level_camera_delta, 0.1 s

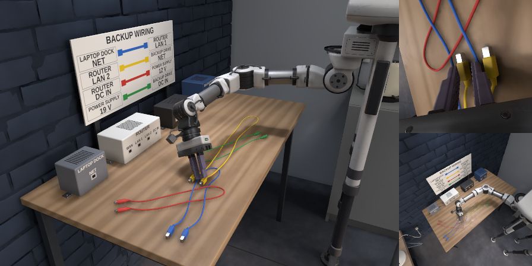R -2 572 881, 23 82 -52, -79 47 39, 18. Base. Camera 597, 0 43 90, 100 1 0

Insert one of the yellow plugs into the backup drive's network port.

R505504498500500500501 B500500500
